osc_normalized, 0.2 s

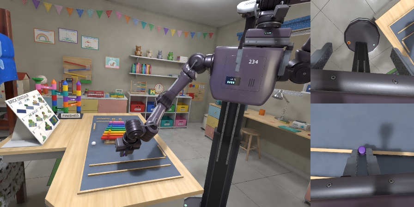R 402 -462 69, -32 -44 -84, -79 62 -3, 14. L 375 27 522, 0 0 -100, 0 -100 0, 110. Base. Camera 974 -55 484, -89 -41 -20, -43 90 10

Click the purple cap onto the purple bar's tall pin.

[-0.186, -0.193, 0.103, 0.016, 0.024, 0.106, 0.99, 0.000, 0.000, 0.000, 0.000, 0.000, 0.000, -1.00, 0.000, 0.000, 0.000]
